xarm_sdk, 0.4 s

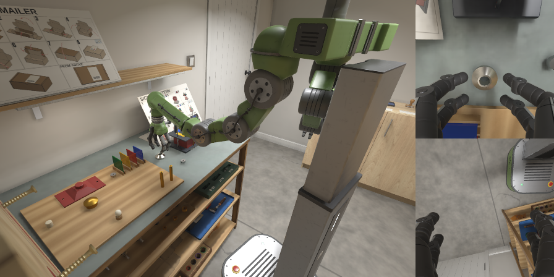R 164 -463 90, 0 0 -100, 0 100 0, 126, tips 18 -74 147, 18 74 147, -18 74 147, -18 -74 147. L 600 304 58, 0 1 -100, -97 -24 0, 50, tips 18 34 147, 18 -32 146, -18 -32 146, -18 32 146. Base. Camera -272 745 635, 66 -58 -48, -65 -76 3
right.set_servo_cartesian([164.0, -462.5, 89.8, -179.9, -0.2, -179.9])
right.set_gripper_position(850)
right.move_thumb(18.4, -73.8, 146.7)
right.move_index(18.4, 73.7, 146.7)
right.move_middle(-18.4, 73.7, 146.7)
right.move_ring(-18.4, -73.7, 146.7)
left.set_servo_cartesian([600.4, 303.7, 58.2, 180.0, 0.5, -76.3])
left.set_gripper_position(335)
left.move_thumb(18.4, 33.6, 146.6)
left.move_index(18.4, -32.1, 146.4)
left.move_middle(-18.4, -32.0, 146.4)
left.move_ring(-18.4, 32.1, 146.4)
base.move(0.0, 0.0, 0.0)

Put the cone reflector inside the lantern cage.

right.set_servo_cartesian([164.0, -462.8, 89.6, -179.9, -0.2, -179.9])
right.move_index(18.4, 73.6, 146.7)
left.set_servo_cartesian([599.8, 309.5, 45.2, 179.9, -0.2, -76.4])
left.move_thumb(18.4, 33.1, 146.6)
left.move_index(18.4, -32.8, 146.5)
left.move_middle(-18.4, -32.7, 146.5)
left.move_ring(-18.4, 32.9, 146.5)
base.move(-0.1, -0.2, 0.0)
